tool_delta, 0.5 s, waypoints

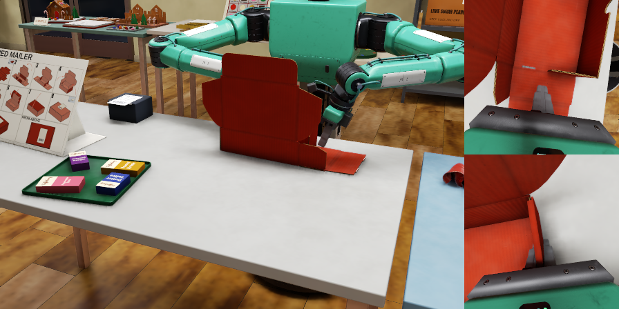R 1 545 1423, -20 89 -40, -89 0 45, 9. L 268 510 1296, -28 95 15, 46 0 89, 0. Base. Camera 567, 0 39 92, 100 0 0

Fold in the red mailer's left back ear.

R500500501500501500491 L442407494501550500500 B500500500
